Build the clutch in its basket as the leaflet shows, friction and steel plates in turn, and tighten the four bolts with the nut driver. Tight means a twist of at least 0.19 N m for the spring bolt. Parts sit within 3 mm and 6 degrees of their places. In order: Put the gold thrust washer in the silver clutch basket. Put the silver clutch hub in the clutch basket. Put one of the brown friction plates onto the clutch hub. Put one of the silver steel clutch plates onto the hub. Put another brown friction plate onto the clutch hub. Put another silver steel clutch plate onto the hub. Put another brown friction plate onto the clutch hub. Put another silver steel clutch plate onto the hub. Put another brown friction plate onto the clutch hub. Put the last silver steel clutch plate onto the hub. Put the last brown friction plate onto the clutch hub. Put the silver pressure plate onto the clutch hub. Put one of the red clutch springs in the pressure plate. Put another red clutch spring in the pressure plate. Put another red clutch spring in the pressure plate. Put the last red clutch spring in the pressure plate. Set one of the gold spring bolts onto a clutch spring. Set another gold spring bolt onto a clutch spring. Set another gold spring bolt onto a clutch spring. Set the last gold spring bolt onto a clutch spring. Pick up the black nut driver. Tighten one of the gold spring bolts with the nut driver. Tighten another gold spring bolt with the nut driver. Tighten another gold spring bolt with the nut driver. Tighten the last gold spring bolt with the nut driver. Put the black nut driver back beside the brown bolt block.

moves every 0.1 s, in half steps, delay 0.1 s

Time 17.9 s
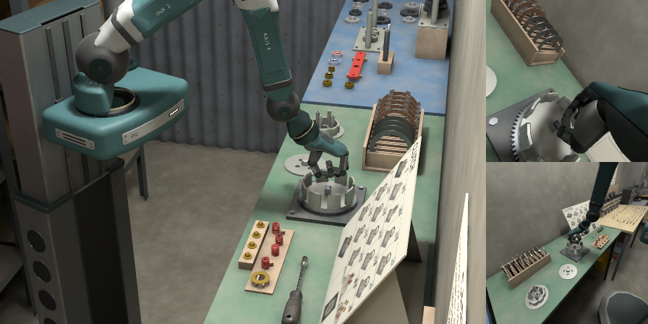C531 R541745643500600500600500505000t518539606i519551607m506544569e485609636

hold
hold
hold
R500482500t500499500i500501500
R499468496t499492502i499511501m500500502
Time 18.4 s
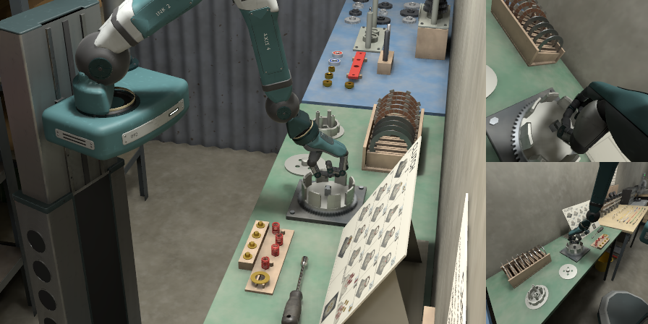C531 R541744643500600500600500505000t518539606i519551607m506544569e484608636

R489472484500504500500t498484502i497520501m500499504
R478486467500508500500t498482501i497522500
R469500444500512500500t499486500i498515499m500500504
R458512427500518500500t500492500
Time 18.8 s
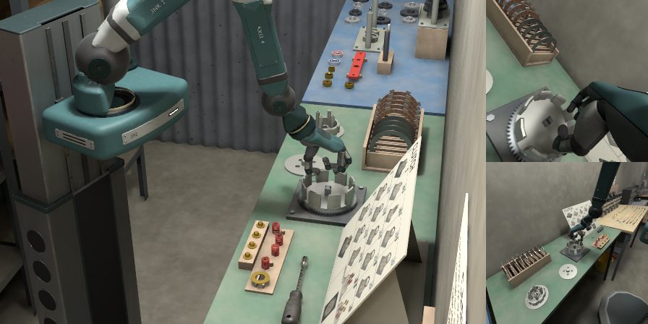C531 R538740638500600500600500501020t516523608i517572608m506543572e481605634

R446518405500524500500t501497499i500502500
R435522390500528500500t500499499
R430524381500532500500t500500499
R430524379500534500500
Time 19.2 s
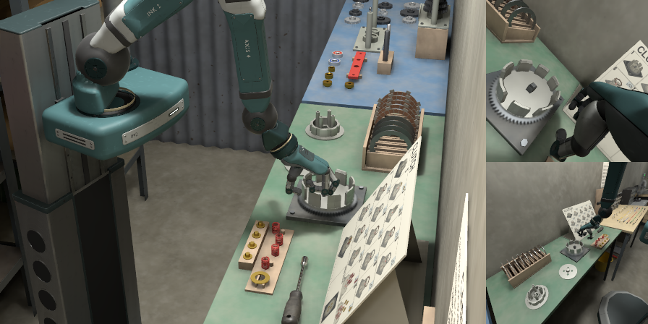C531 R525745616501600501598500480026t516518607i516576608m506543574e481606620

R429524375498536501500
R426524373498536501500
R426524373498538501500
R429524377498538501500
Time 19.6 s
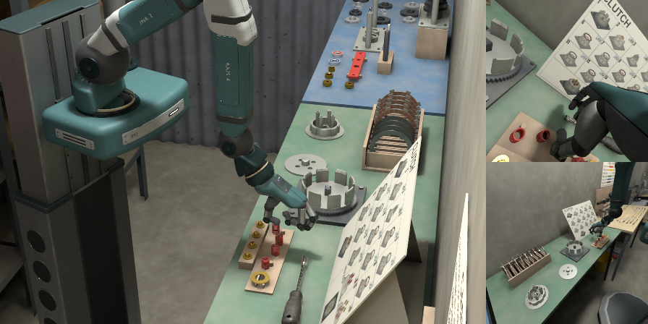C531 R512750591501600500589500455026t516518607i516576608m506543574e478609603

R435522388498534501500
R443518404498530501500
R454514426498522501500
R468508447498514501500
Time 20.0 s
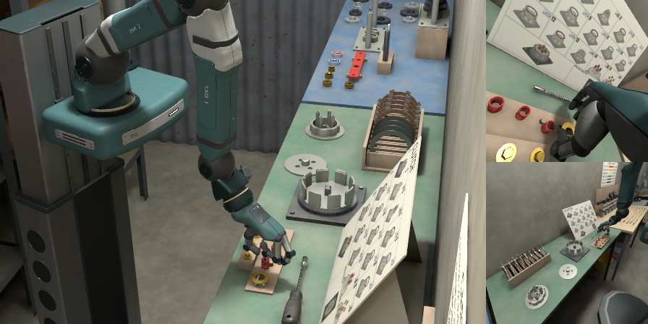C531 R502753573501600500579500438026t516518607i516576608m506543574e474613591

R483504470498508501500
R492502488
hold
hold
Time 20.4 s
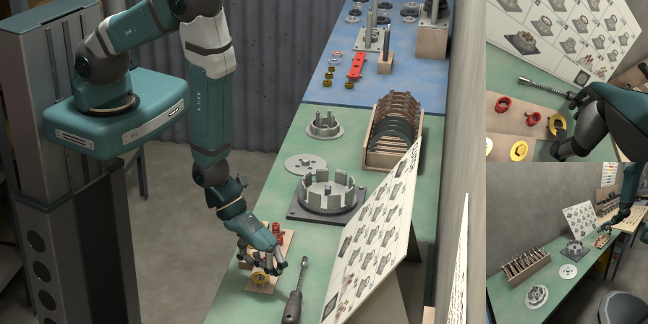C531 R499754568501600500576499435026t516518607i516576608m506543574e471614587

hold
R498510501
R498520501
R498524501
R500520500
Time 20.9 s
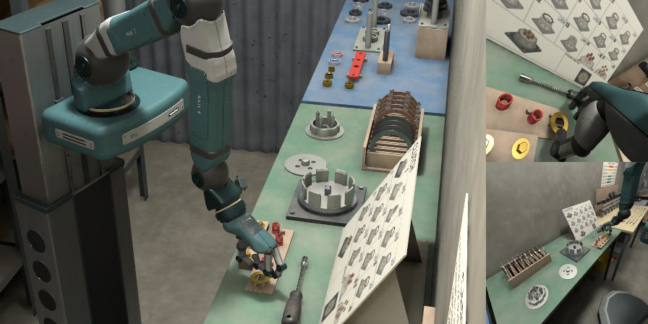C531 R499757568501600499576499435026t516518607i516576608m506543574e473617585

R500516500
R500514500
hold
hold
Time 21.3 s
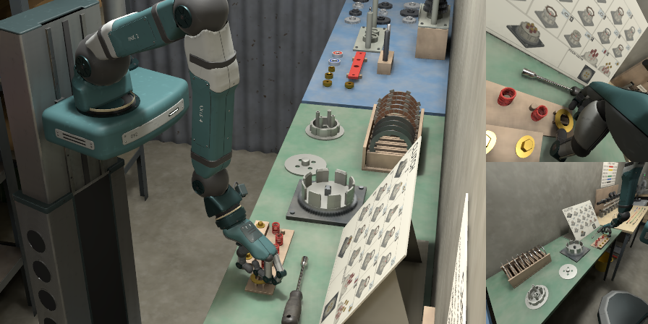C531 R498760568501600499576499435026t516518607i516576608m506543574e474620584

R500500500
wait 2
Rt500505500i500495500
hold
Ri501495500
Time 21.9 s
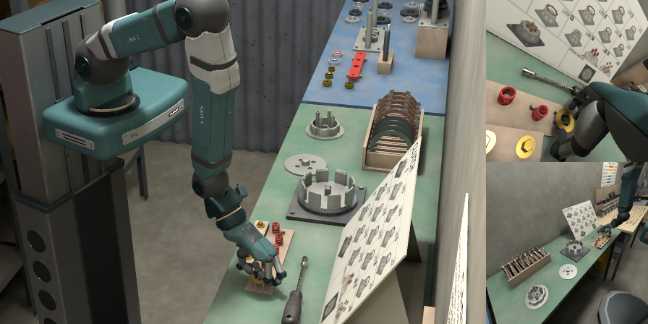C531 R499760568501600499576499435025t516519607i516575608m506543574e474620584

Ri501495500
Rt500497500i500499500
Rt500500499i500498499m500500498
Rt500502499i500498499m500500497
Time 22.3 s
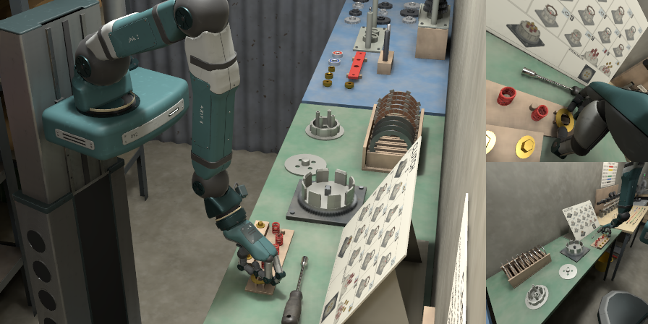C531 R499760568501600499576499435021t516521607i517570608m506543574e474620584

Ri500496499m500500497
Rt501503499i501496499m500500497
Ri501495499m500500497
R500498500t500503499m500500497
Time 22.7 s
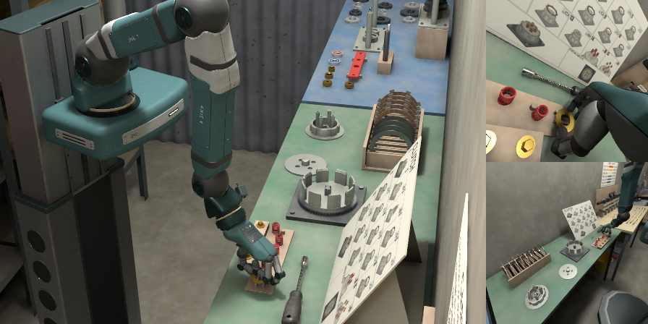C531 R498760568501600499576499435020t517521607i517570608m507543570e474620584

Rm500500497
R500498500
R500498500m500500497
R500488500
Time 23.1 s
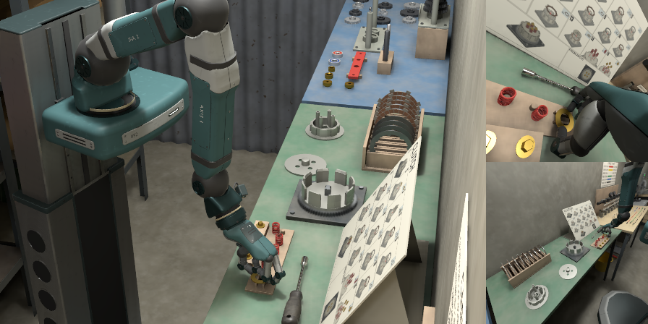C531 R498760568501600499576499435020t517521607i517570608m507544567e474620584

R500472500
R504462507500498500500m500501499
R511462518501494502500
R521468536501488502500
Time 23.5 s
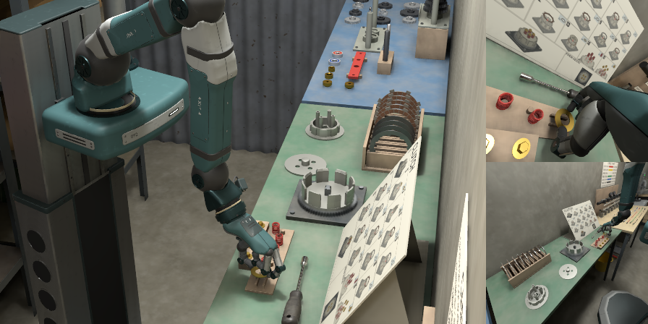C531 R499754569501600500576499436020t517522607i517570608m507544565e471613588

R532478555500482500500
R546482574500476500500
R558482592502472499500
R563480605502468499500
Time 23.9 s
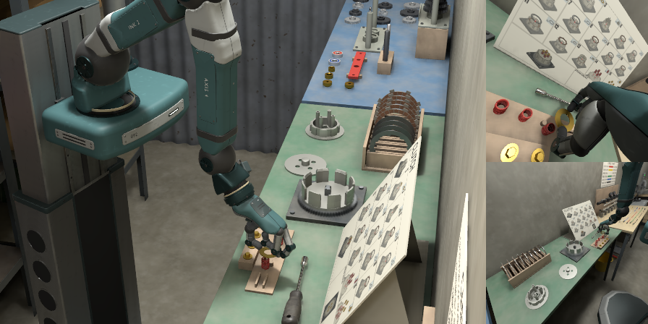C531 R505750579500600499584500445021t517522607i517570608m507544565e474610595

R565478612500466500500
R569476616500464500500
R570476615502466499500
R570478615502468499500
